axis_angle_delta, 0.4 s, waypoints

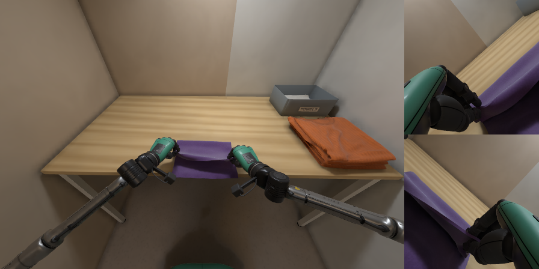R 498 -122 54, 51 17 -84, 79 28 54, 0, tips 15 44 124, 22 52 126, 3 49 126, -12 46 122, -27 48 109. L 528 114 66, 51 -18 -84, -79 30 -54, 0, tips 15 -39 125, 22 -55 127, 3 -49 127, -13 -47 122, -28 -49 109. Base. Head 0 34. Camera 142 0 505, 75 0 -66, 0 -100 0

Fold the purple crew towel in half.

right position: -1.4 0.0 -0.9; rotation: 0.00 -1.00 0.00 0.5; thumb: 0.6 4.0 -2.6; index: -0.4 -2.7 -1.4; middle: 0.2 -1.3 -0.8; ring: 0.0 0.1 0.0; little: 0.0 0.1 0.0
left position: -1.3 0.0 -0.5; rotation: 0.27 -0.95 0.16 0.4; thumb: 0.7 -4.4 -2.7; index: -0.3 2.9 -1.5; middle: 0.3 1.5 -1.0; little: 0.0 0.0 0.0
base: 0.0 0.0 0.0
